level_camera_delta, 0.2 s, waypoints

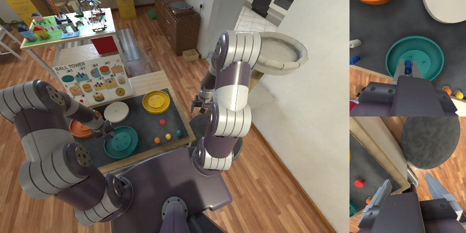R 158 647 419, 0 100 0, 100 0 -7, 94. L -385 702 278, 0 100 -1, 84 1 54, 19. Base. Camera 1569, 0 86 51, 100 0 0

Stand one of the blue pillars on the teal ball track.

R500500500500499500500 L509499502500509499481 B500500500
